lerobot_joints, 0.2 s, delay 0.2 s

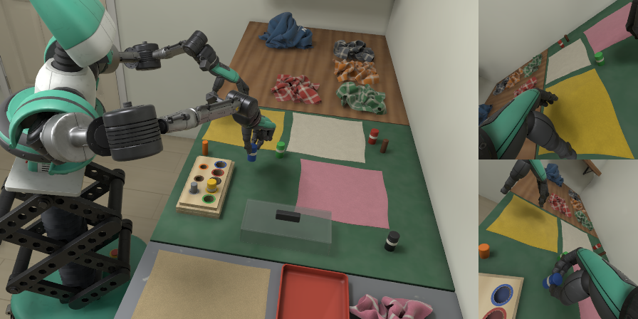R joints -39 136 51 103 116 -38 -2, 561 -104 936, 0 1 -100, 67 74 0, 18, tips 15 30 124, 24 63 125, 6 63 125, -10 43 56, -22 42 51. L joints 71 48 -45 121 49 -98 53, 527 160 938, 0 0 -100, -100 0 0, 96, tips 15 12 123, 21 -106 124, 4 -106 125, -13 -107 122, -28 -104 102. Torso joints 169. Base. Camera 327 -1072 1643, 16 78 -60, 99 -16 5
{"right_j1.pos": -38.8, "right_j2.pos": 136.4, "right_j3.pos": 50.6, "right_j4.pos": 103.0, "right_j5.pos": 116.1, "right_j6.pos": -37.7, "right_j7.pos": -1.9, "right_grip.pos": 19, "right_thumb_x.pos": 15.0, "right_thumb_y.pos": 29.7, "right_thumb_z.pos": 124.1, "right_index_x.pos": 23.7, "right_index_y.pos": 63.0, "right_index_z.pos": 124.9, "right_middle_x.pos": 6.2, "right_middle_y.pos": 62.8, "right_middle_z.pos": 125.3, "right_ring_x.pos": -10.0, "right_ring_y.pos": 43.2, "right_ring_z.pos": 55.6, "right_little_x.pos": -22.0, "right_little_y.pos": 41.7, "right_little_z.pos": 50.7, "left_j1.pos": 70.8, "left_j2.pos": 47.6, "left_j3.pos": -44.6, "left_j4.pos": 121.4, "left_j5.pos": 48.6, "left_j6.pos": -97.6, "left_j7.pos": 52.8, "left_grip.pos": 100, "left_thumb_x.pos": 15.1, "left_thumb_y.pos": 12.0, "left_thumb_z.pos": 123.1, "left_index_x.pos": 21.1, "left_index_y.pos": -105.7, "left_index_z.pos": 124.2, "left_middle_x.pos": 4.0, "left_middle_y.pos": -106.2, "left_middle_z.pos": 125.3, "left_ring_x.pos": -12.5, "left_ring_y.pos": -106.9, "left_ring_z.pos": 121.5, "left_little_x.pos": -28.1, "left_little_y.pos": -104.4, "left_little_z.pos": 102.2, "t1.pos": 169.4, "forward.pos": 0.0, "left.pos": 0.0, "turn_left.pos": 0.0}

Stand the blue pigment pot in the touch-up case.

{"right_j1.pos": -29.5, "right_j2.pos": 129.7, "right_j3.pos": 45.5, "right_j4.pos": 120.1, "right_j5.pos": 109.3, "right_j6.pos": -36.6, "right_j7.pos": 7.0, "right_grip.pos": 3, "right_thumb_x.pos": 15.5, "right_thumb_y.pos": 43.1, "right_thumb_z.pos": 120.2, "right_index_x.pos": 22.7, "right_index_y.pos": 58.8, "right_index_z.pos": 124.1, "right_middle_x.pos": 6.0, "right_middle_y.pos": 54.7, "right_middle_z.pos": 122.3, "right_ring_x.pos": -10.4, "right_ring_y.pos": 42.8, "right_ring_z.pos": 55.7, "right_little_x.pos": -21.5, "right_little_y.pos": 41.7, "right_little_z.pos": 51.0, "left_j1.pos": 70.8, "left_j2.pos": 47.6, "left_j3.pos": -44.7, "left_j4.pos": 121.4, "left_j5.pos": 48.5, "left_j6.pos": -97.6, "left_j7.pos": 52.8, "left_grip.pos": 100, "left_thumb_x.pos": 15.1, "left_thumb_y.pos": 12.0, "left_thumb_z.pos": 123.1, "left_index_x.pos": 21.1, "left_index_y.pos": -105.7, "left_index_z.pos": 124.2, "left_middle_x.pos": 4.0, "left_middle_y.pos": -106.2, "left_middle_z.pos": 125.3, "left_ring_x.pos": -12.5, "left_ring_y.pos": -106.9, "left_ring_z.pos": 121.5, "left_little_x.pos": -28.1, "left_little_y.pos": -104.4, "left_little_z.pos": 102.2, "t1.pos": 169.4, "forward.pos": 0.0, "left.pos": 0.0, "turn_left.pos": 0.0}
